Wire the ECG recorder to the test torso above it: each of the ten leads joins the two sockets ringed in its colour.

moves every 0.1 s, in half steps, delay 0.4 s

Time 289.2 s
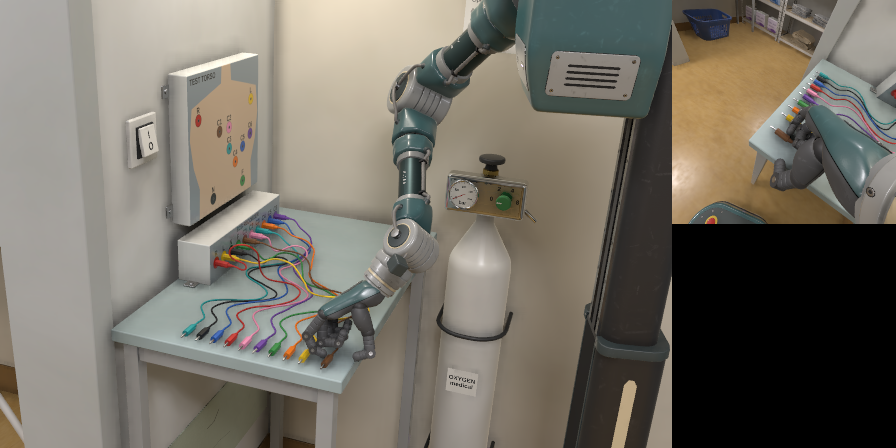C521 R507666525496595468401501514025t516519607i517573607m506544573r490540565l478539558e542571602

Rt501503501i500498502
Rt500501501i500499501
Rt501511497i502489496m500500498r500500498l500500498
Rt500502500i500500501m500500501r500499500l500499500
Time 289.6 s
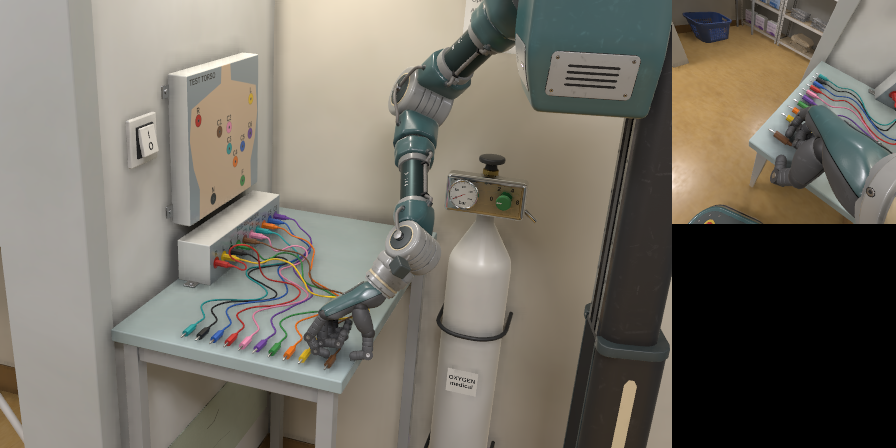C521 R507666525495595468401499514015t517525605i518567606m506544573r490541565l479539558e543572601

Ri499503502m500500501r500500501l500500501
Ri499506502l500500501
hold
Rt500499500
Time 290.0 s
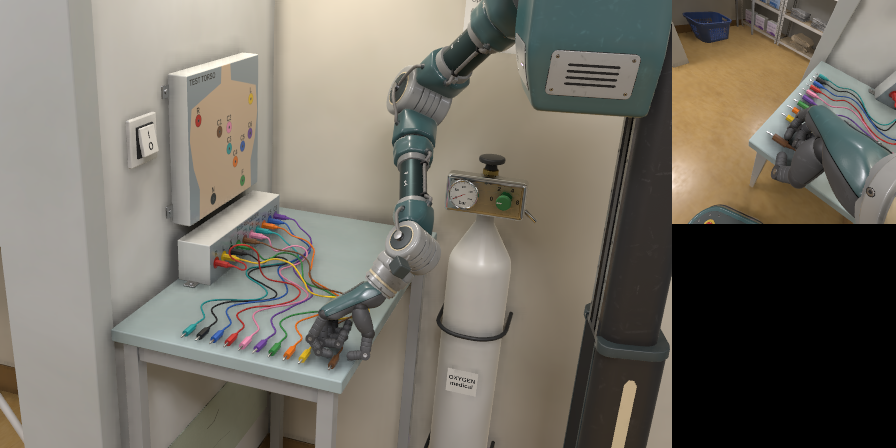C521 R507666525495595468401499514008t517530605i518561605m506544573r490540565l479539558e542572601

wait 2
R500502497
R501504496
R500506494
R501506496
R503506497
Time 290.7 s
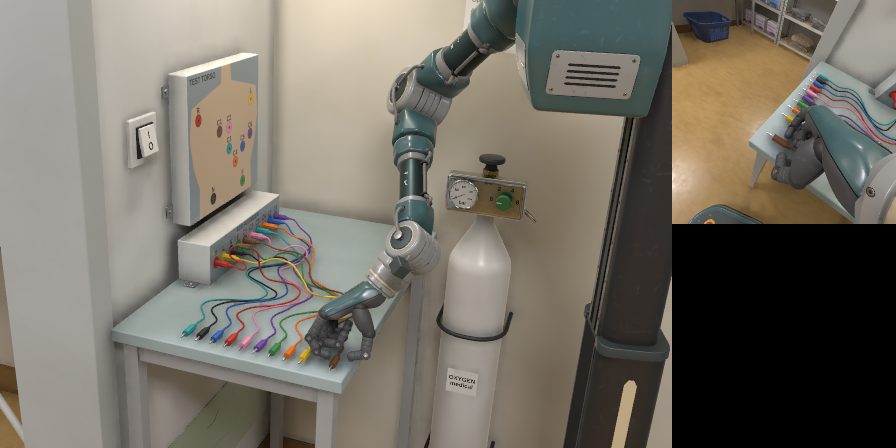C521 R507666525495595468401499514014t517527606i517567608m506544574r490540566l479539560e542572601

R501506499
R501506499
R501498499
hold
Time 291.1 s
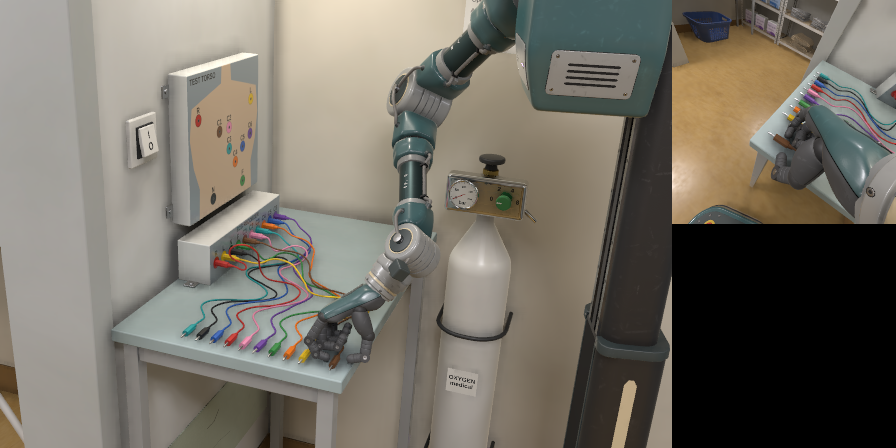C521 R507667524495595468401499514014t517527606i517567608m506544574r490540566l479539560e542572600

hold
hold
hold
hold
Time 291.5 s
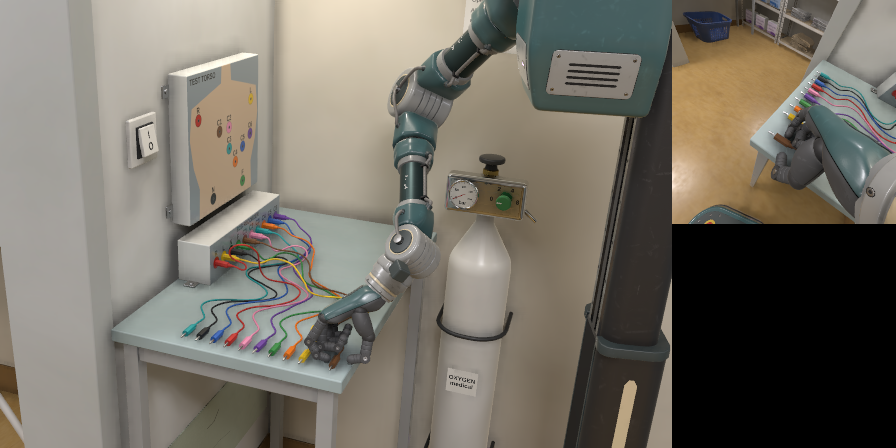C521 R507668525495595468401500514013t517527606i517567608m506544574r490540566l479539560e542572600

Rt500505500i500495500
hold
Ri500495500
Ri500495500
Rt500501500i500495500
Rt500502500i500495500
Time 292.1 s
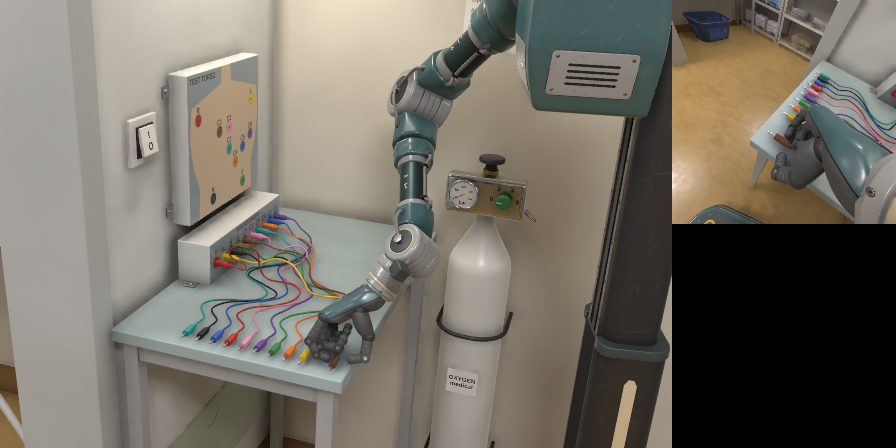C521 R507668525495595468401499514012t517528606i517566608m506544574r490540566l479539560e542572600

Rt500503500i500495500
Rt500503500i501495500
Rt501502499i501497498r500500499
Rt501507496i502492495m500500497r500500497l500500498
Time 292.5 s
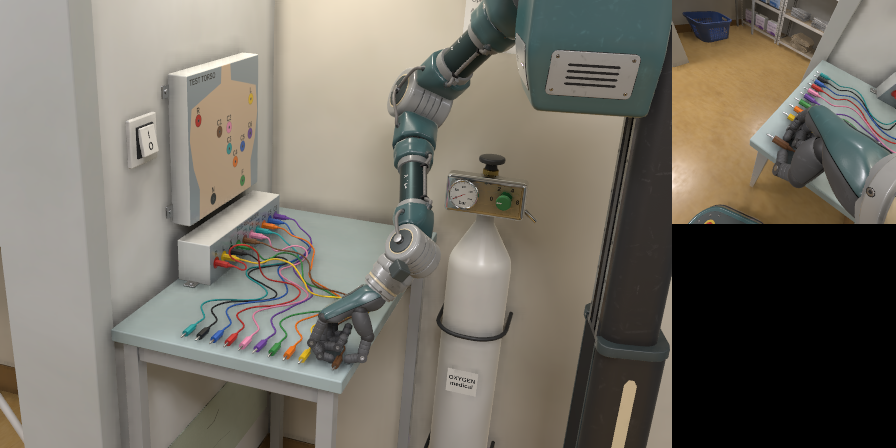C521 R507668525495595468401499514005t517532606i518560608m506544574r490540566l479539560e542572600

Rt502513492i503488491l501500497
Rt502514492i502487492m500500497r500500497
Rt502515493i503486492m500500497r500500497l501501497
Rm500500497r500500497
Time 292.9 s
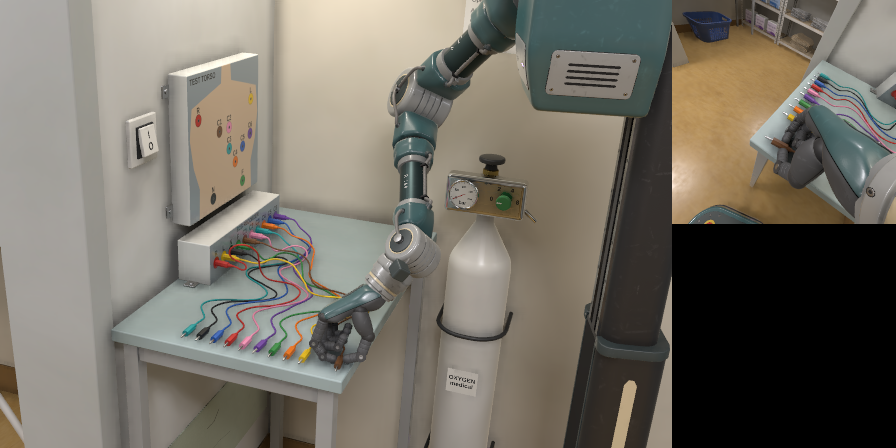C521 R507667525495595468401499514002t517533607i519557609m506544574r490540566l479539560e542572600

Rm500500497r500500497l500500498
Rt502514492i503486491m500500497r500500497l500500498
hold
Rm500500497r500501497l500501498
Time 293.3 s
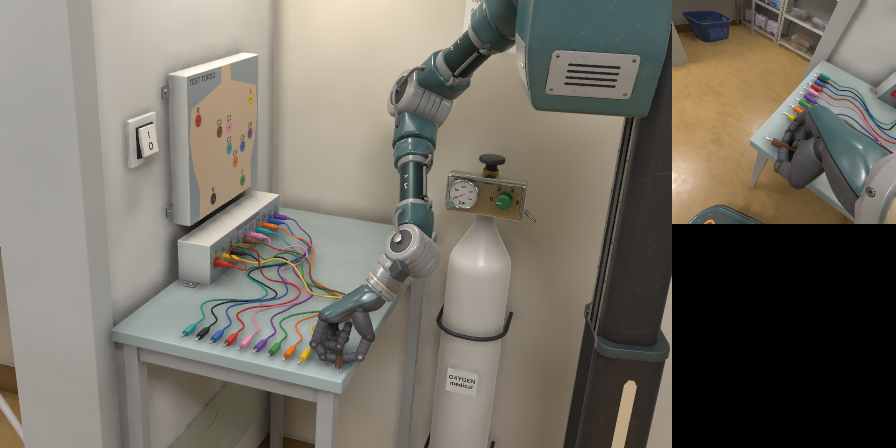C521 R507668525495595468401499514000t518535605i519556607m507544571r490540563l479539557e542572600

hold
R501498499m500500497l500501498
R501494499m500501498r499501499
R499482499500502500500
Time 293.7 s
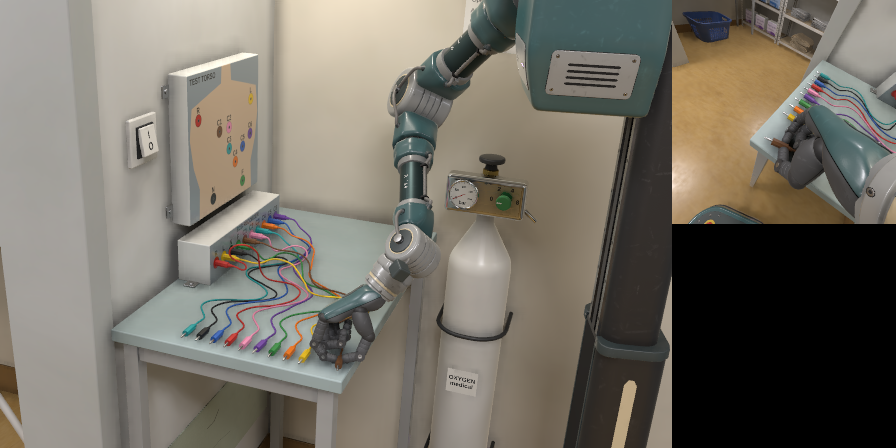C521 R507667525495595468401499514000t517535606i519555608m507544566r490540559l479540553e542572600

R493466501499508499500
R480450511499516501500r500502499l500501500
R462440524499522501500e493472524
R444440538499530501500e490468524
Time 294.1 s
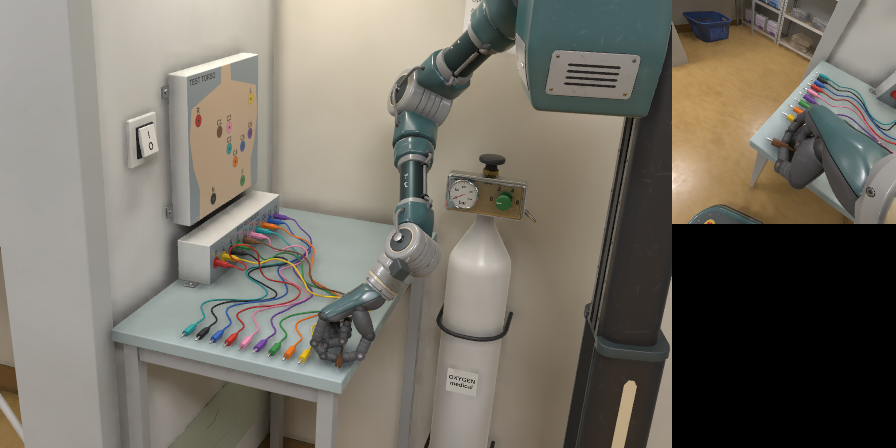C521 R507667525495595468401499514000t517535606i519555608m507544563r490541557l478541551e542572601

R432444550499534501500e493468524
R430452560499538501500e497472523
R431458564499538504500e498474521
R436464566499538504500e500478517
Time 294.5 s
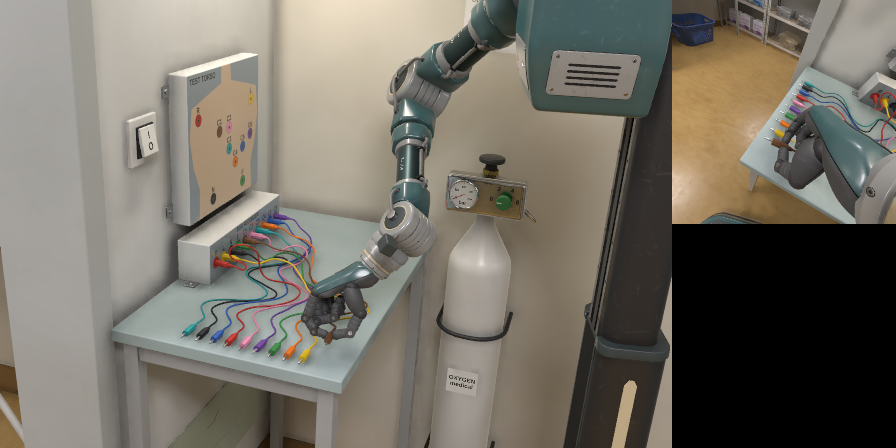C521 R501656528490594468404499526000t517535606i519555608m507545563r490543556l478542551e542569604

R440468570500538503500e501480516
R448470570500540503500e501482516
R458472572499540504500e504484516
R468472570499538504500
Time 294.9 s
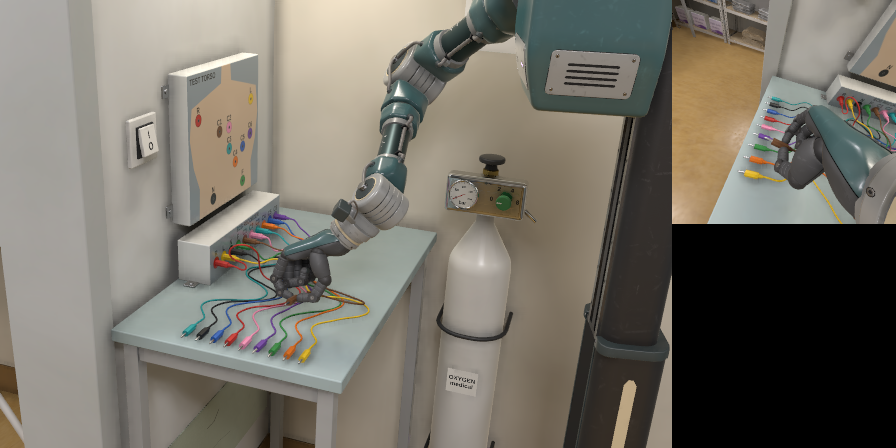C521 R486647541480593470414498551000t517535606i519555608m507545563r490543556l478542551e541563609

R477474570500538503500
R487474572500540503500
R495474572500540503500e514486517
R501474572499538504500e514482520
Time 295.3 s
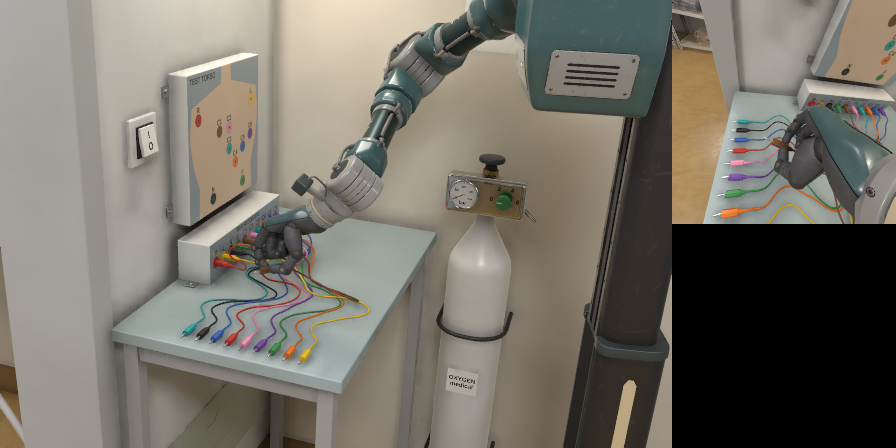C521 R475640556470592476432497573000t517535606i519555608m507545563r490543556l478542551e541559612

R505474571499538504500
R512472572500540503500
R516472571499540501500
R519470571500538503500
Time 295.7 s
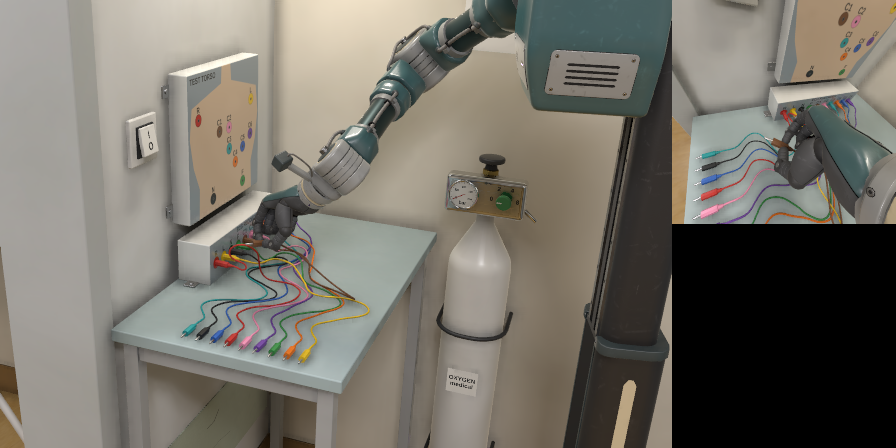C521 R472635572463592485455496589000t517535606i519555608m507545563r490543556l478542551e544557615

R522468571500538503500e521476521
R522464571500538503500e518472521
R519460571499540504500
R515452569497540503500
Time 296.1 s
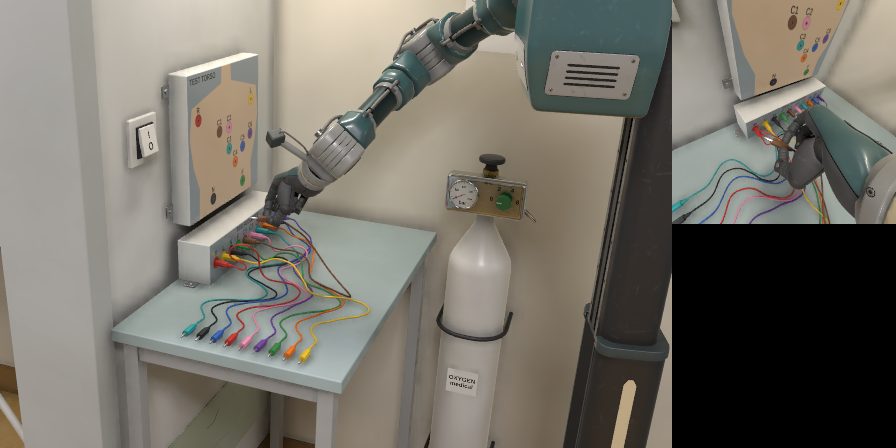C521 R474629588458590495481497598000t517535606i519555608m507545563r490543556l478542551e548554619

R508442568499538501500
R495430566500536503500
R480422562500532503500
R458428552501524501500e482472504
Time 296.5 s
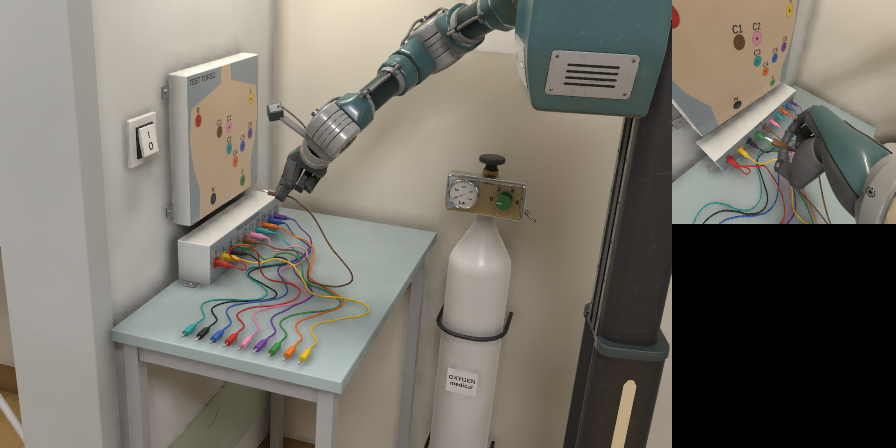C521 R478621603455589507509497600000t517535606i519555608m507545563r490543556l478542551e552549624

R442450540500512500500e466482494
R436472529500504500500e463494488
R446488519e470502487
R463494514e477502488
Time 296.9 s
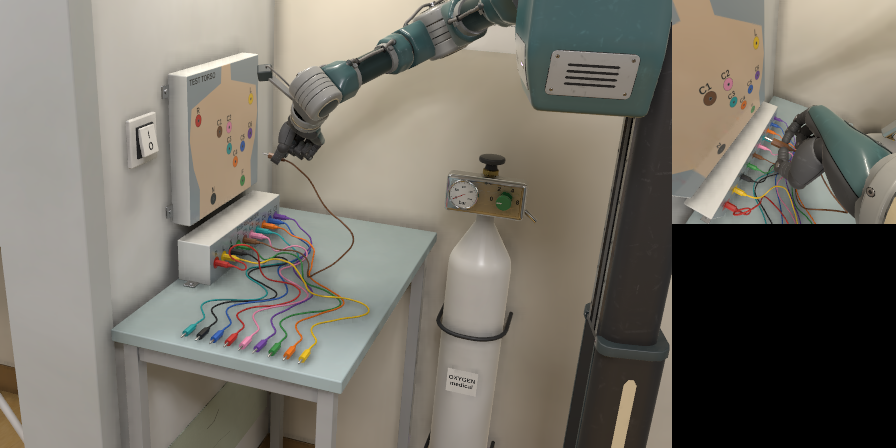C521 R476607617456588516533499594000t517535606i519555608m507545563r490543556l478542551e554543627

R474496508501500501500
R484498504
R492498500
hold
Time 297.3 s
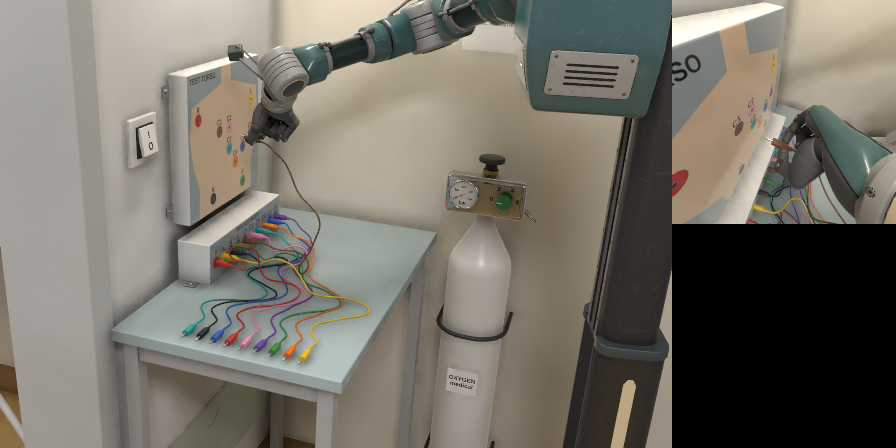C521 R464602623457589518536499593000t517535606i519555608m507545563r490543556l478542551e548541625

R501498499
hold
hold
hold
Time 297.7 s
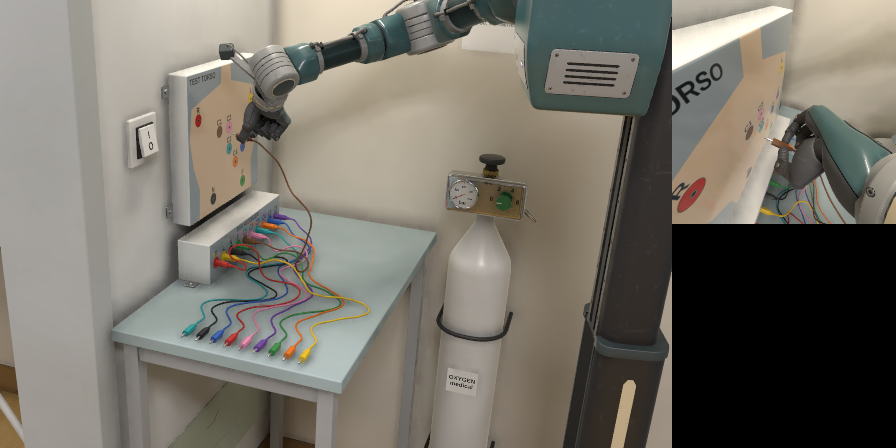C521 R461602625457588518537499593000t517535606i519555608m507545563r490543556l478542551e545542623

R494496500499500496500
R487494501499500493500
R482492501497500491500
R482494501497500491500
R486496503
R490500504500500497500
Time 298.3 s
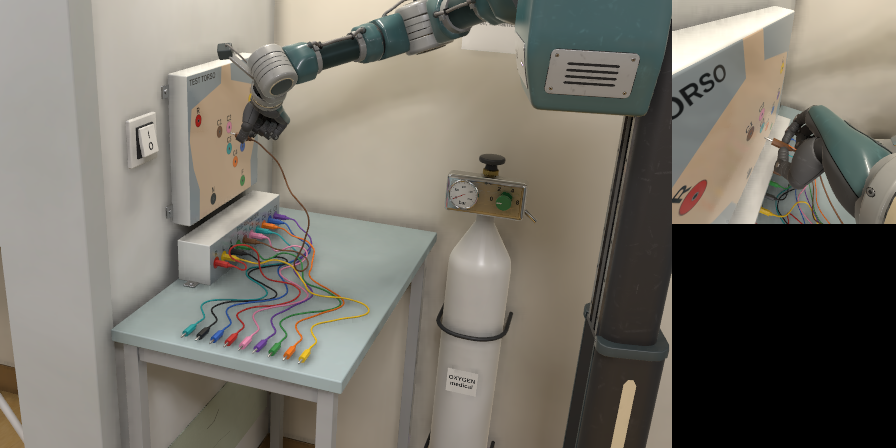C521 R460602625458589517536499593000t517535606i519555608m507545563r490543556l478542551e545542623

R491500503
hold
R496496499
hold
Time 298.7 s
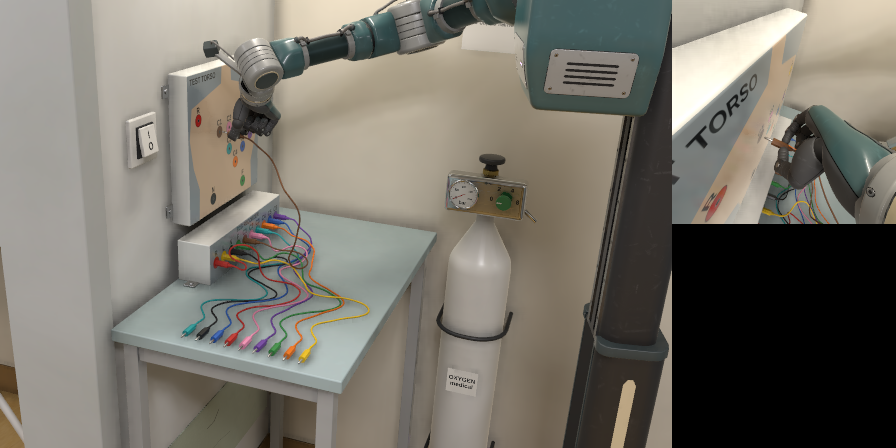C521 R457601626463591516537499593000t517535606i519555608m507545563r490543556l478542551e541541621

R500494497
R500494497
hold
R496498499
